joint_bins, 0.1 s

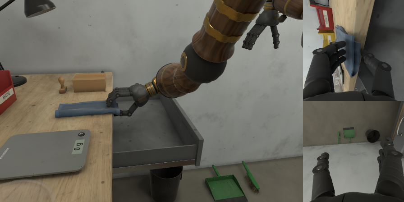R joints 53 0 62 0 -114 -90, 699 -237 454, 0 0 -100, 0 100 0, 126, tips 0 -75 145, 23 74 147, 0 74 147, -23 74 147. L joints 33 -1 36 -67 -84 110, 591 441 237, -4 91 -41, 1 -41 -91, 39, tips 0 29 145, 23 -28 146, 0 -28 147, -23 -28 146. Torso joints 916. Camera -113 424 585, 89 -17 -42, -18 -98 2

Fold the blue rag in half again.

128 128 129 128 128 128 255 128 128 128 128 128 128 128 128 128 128 128 128 124 128 140 128 125 121 63 128 126 128 128 130 128 128 130 128 128 130 128 128
